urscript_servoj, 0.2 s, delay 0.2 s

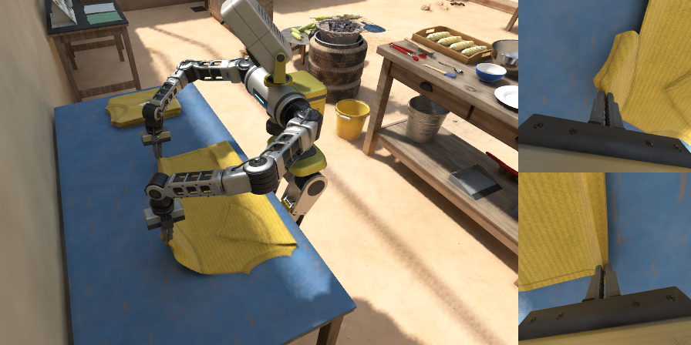R joints 76 50 -89 95 -103 78 -44, 476 -245 854, 7 0 -100, 100 1 7, 5. L joints 94 38 -106 72 -85 76 -57, 555 256 909, 5 0 -100, -100 -1 -5, 4. Torso joints 407. Base. Camera 605 1036 1795, -32 -69 -65, -90 43 0
servoj([1.3239, 0.8694, -1.5527, 1.6606, -1.7921, 1.3682, -0.7683]) # right
rq_move(243) # right
servoj([1.6414, 0.6679, -1.8453, 1.2600, -1.4757, 1.3264, -0.9863]) # left
rq_move(245) # left
set_torso([0.407])
set_base([0.000, 0.000, 0.0000])

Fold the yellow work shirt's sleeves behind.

servoj([1.3365, 0.9135, -1.5455, 1.7475, -1.8081, 1.3772, -0.7246]) # right
rq_move(240) # right
servoj([1.7125, 0.7617, -1.8363, 1.4453, -1.4780, 1.3803, -0.8993]) # left
rq_move(242) # left
